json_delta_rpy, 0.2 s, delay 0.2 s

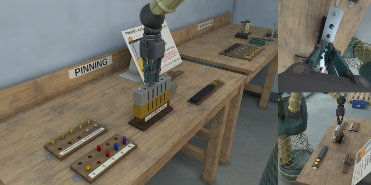R 561 -427 183, -1 0 -100, -94 34 1, 11. Camera 303 390 564, 32 -83 -46, -94 -35 -1

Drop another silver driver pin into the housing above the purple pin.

{"arm": {"position": {"x": 0.1, "y": -0.5, "z": -4.0}, "grip": 0.07}}
